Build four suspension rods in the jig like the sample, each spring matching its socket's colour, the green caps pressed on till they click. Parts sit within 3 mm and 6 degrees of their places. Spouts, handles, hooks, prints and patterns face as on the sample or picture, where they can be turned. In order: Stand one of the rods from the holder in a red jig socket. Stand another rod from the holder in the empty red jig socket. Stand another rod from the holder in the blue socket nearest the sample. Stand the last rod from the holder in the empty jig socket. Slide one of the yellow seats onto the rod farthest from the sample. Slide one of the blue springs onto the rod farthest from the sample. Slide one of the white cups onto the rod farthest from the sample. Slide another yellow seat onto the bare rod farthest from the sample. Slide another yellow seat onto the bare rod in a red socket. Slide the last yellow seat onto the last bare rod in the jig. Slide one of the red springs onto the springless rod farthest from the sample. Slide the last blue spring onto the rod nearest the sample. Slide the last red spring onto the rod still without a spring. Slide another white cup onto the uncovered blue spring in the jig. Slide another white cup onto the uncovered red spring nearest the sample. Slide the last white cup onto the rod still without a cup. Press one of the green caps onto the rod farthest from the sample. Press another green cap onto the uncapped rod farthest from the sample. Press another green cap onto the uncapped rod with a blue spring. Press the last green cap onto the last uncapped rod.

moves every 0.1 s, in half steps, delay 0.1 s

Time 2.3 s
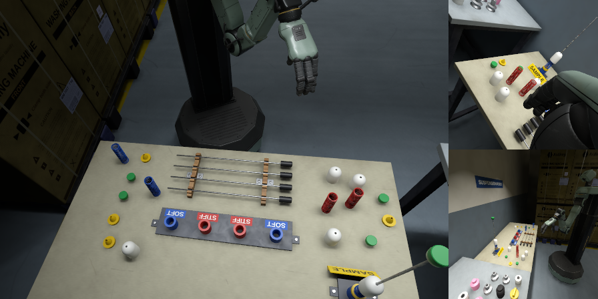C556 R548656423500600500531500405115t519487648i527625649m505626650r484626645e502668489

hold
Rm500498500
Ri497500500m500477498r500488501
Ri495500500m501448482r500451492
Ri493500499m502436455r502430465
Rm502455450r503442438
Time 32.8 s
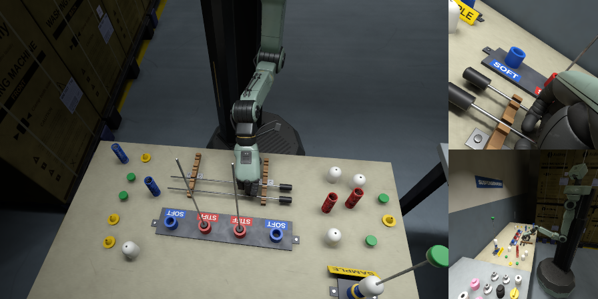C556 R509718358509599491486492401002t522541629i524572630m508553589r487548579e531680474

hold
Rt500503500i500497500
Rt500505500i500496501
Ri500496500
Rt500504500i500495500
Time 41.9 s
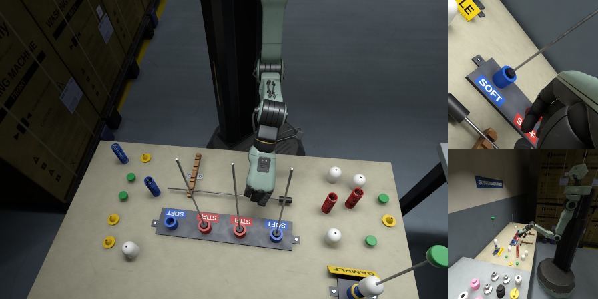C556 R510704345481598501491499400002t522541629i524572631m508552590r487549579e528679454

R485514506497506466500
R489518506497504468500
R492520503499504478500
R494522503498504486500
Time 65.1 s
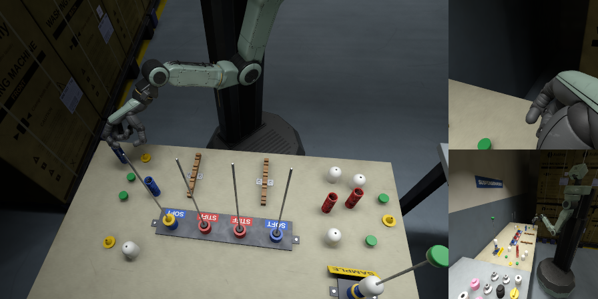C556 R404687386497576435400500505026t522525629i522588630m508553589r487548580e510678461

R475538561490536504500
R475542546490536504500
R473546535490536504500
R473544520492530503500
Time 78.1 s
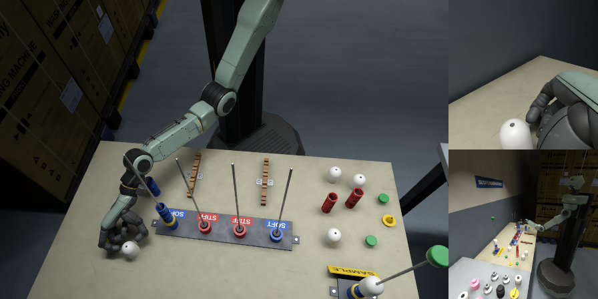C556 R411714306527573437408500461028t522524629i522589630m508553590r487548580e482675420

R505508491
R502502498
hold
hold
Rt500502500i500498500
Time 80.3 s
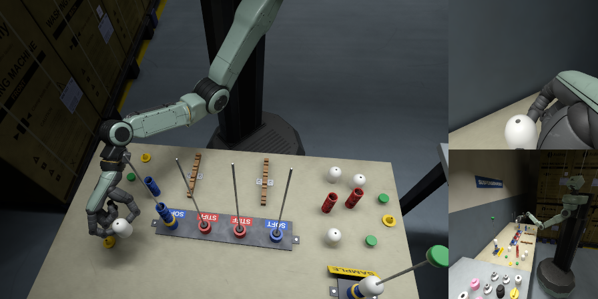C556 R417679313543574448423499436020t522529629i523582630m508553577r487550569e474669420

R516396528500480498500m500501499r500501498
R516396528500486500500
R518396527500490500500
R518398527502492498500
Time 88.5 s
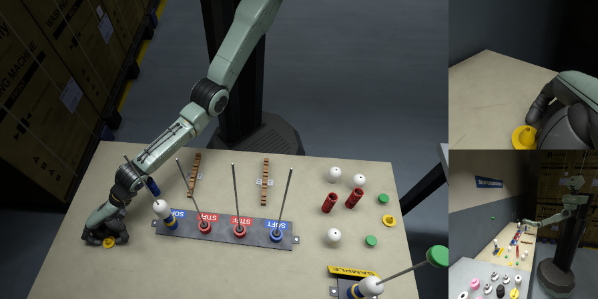C556 R391722312503586450400500495026t522525629i522587630m508552590r487549580e476663410

Rt500502499i500499500
Rt500505500i500495501
Rt500505500
Rt500504500i501495500
Ri501495500
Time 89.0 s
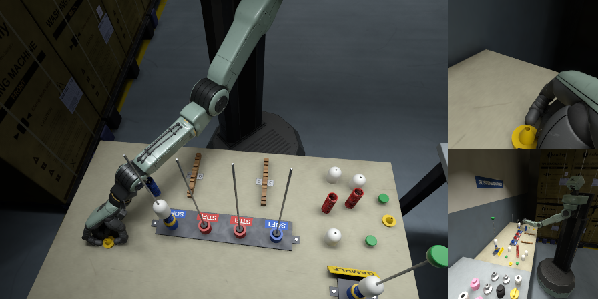C556 R391722312503587450400500495020t522529629i523583631m508552590r487549580e476663410

Rt500504498i501493497m500500498r500500498
Rt501511496i502488495m500499496r500500496
Rt501513495i502487494
R500496498t501509497i502491496m500500496r500500496
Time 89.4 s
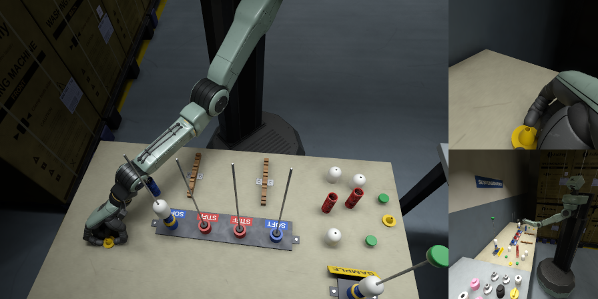C556 R391722312503587450400500495018t523530628i523581630m508552587r487549577e476663410

R500482500t500506497i501493497m500500496r500500497
R503464504t500506497m500500496r500500497
R512454514500498500500m500500496r500501497
R522450525500496500500
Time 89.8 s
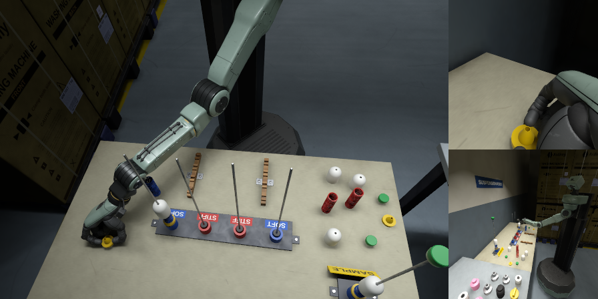C556 R391717313503587450400500495017t523530629i523581630m508552582r487549573e478666412

R529448530500496500500t500509497i502490496m500500496r500501497
R534444533500494500500t500511496i502488495r500501497
R538444537500494500500t501514495i503485494m500501497r500501497
R543440540500494500500t501516493i503483492r500501498
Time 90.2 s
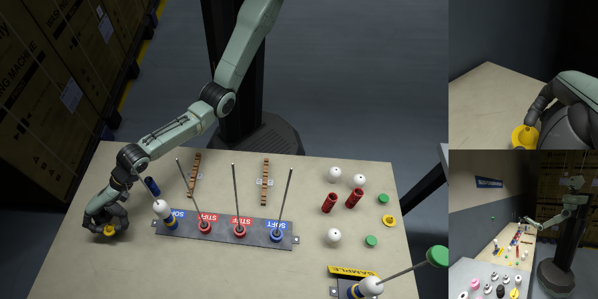C556 R398705320504586450400500492017t523530629i523581630m508552578r487550569e483675419

R551434543t501517493m500502499r500501499
R558432546502494498500t501519492i503480491m500501499
R564436545502494498500t501520492
R569440540
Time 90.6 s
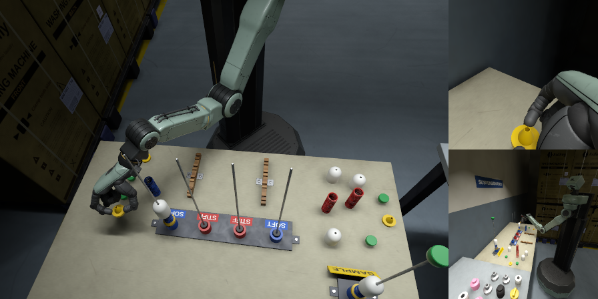C556 R410690330505586450401499488018t523530629i523581630m508554576r487551568e489682424

R574444533
R579448524
R586454517
R590458508
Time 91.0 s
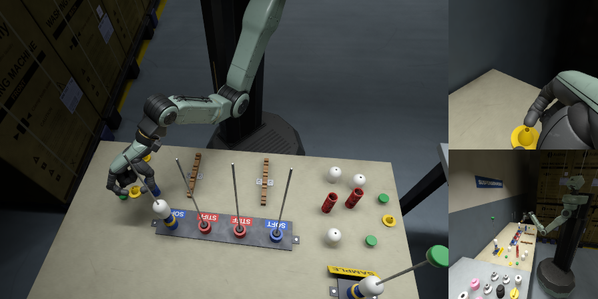C556 R427678337506586450401499488018t523530629i523581631m508554576r487551568e496686425

R593460500
R594464491
R595466485
R592468482502496500500
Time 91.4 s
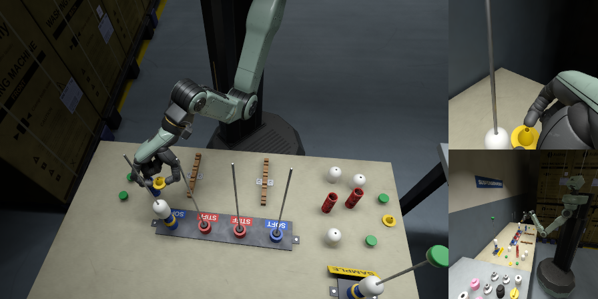C556 R447670337506586450401500488018t523530629i523581631m508554576r487551568e504687422

R590470478
R571478477500498498500
R547486478
R524492486i504481491
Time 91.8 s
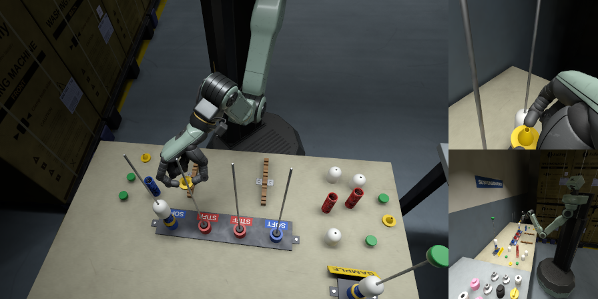C556 R464664333506587450401499487018t523530629i523581631m508554576r487551568e509686418

Rt500515494i503485494m500501499r500501499
Rt500511495i502489496m500501498r500501498
Rt500509496i501490496m500500499r500501499
hold
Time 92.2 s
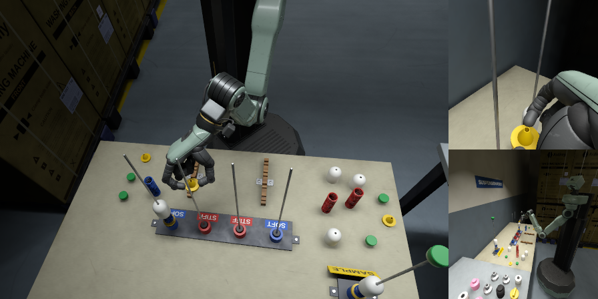C556 R467663331507587450401500486018t523530629i524581631m508555575r487552567e510685416

R500496500i501490496m500500501r500500501
R500486500e500486500
R500476500e500474500
R500466500e500466500
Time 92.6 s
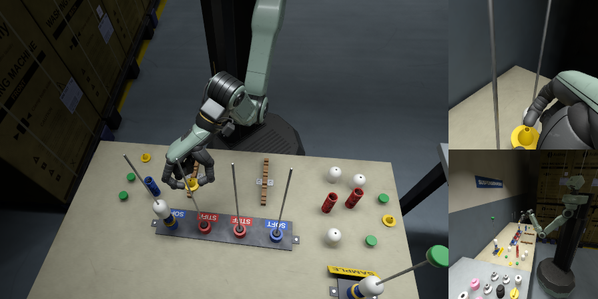C556 R467661331507586450401500486018t523530629i523581631m508555575r487552567e510682416

R500458500e500460498
R500450500e499454494
R500452500e499456496
R500454500e499458496
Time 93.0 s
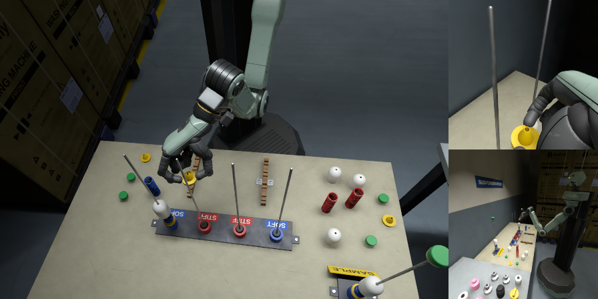C556 R467653331507586450401500486018t523530629i523581631m508555575r487552567e510675415

R500462502e500462500
R500462502e500462500
R500464500e500462502
R500462500e500460500
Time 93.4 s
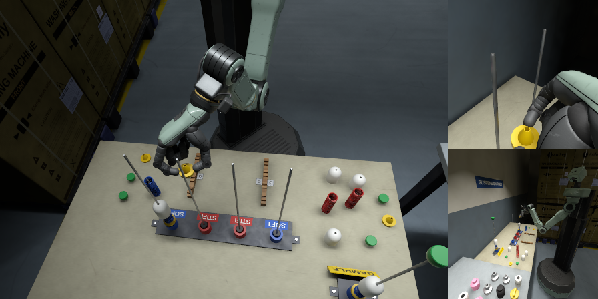C556 R467642331507586450401500486018t523530629i523581631m508555575r487552567e510664415

R502462500e502462500
R502460500e500460498
R500462500e500462500
R500460500e500460500
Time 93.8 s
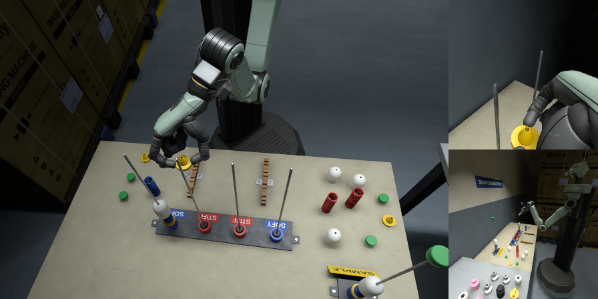C556 R467635331507587450401500486018t523530629i523581631m508555575r487552567e510657415

R500460500e500460500
R500460500e500460500
R500462500e500462502
R500462500e500460500
